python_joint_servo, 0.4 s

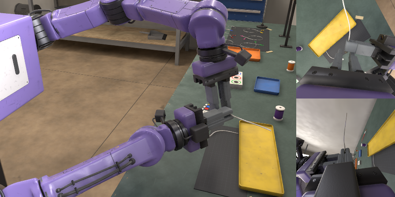R joints 51 11 126 75 12 4 -71, 699 90 1003, 71 69 13, 24 -6 -97, 4. L joints 111 15 69 53 82 93 -39, 682 115 1008, 24 -5 -97, -71 -69 -13, 23. Torso joints 685. Camera 731 -574 1381, -29 84 -47, 95 32 0
right.servo_j([0.896, 0.199, 2.203, 1.303, 0.216, 0.074, -1.240])
right.gripper.move(0.004)
left.servo_j([1.939, 0.255, 1.202, 0.918, 1.439, 1.620, -0.685])
left.gripper.move(0.023)
torso.move(0.685)

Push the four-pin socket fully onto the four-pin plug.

right.gripper.move(0.000)
left.servo_j([1.962, 0.381, 1.185, 1.094, 1.433, 1.599, -0.811])
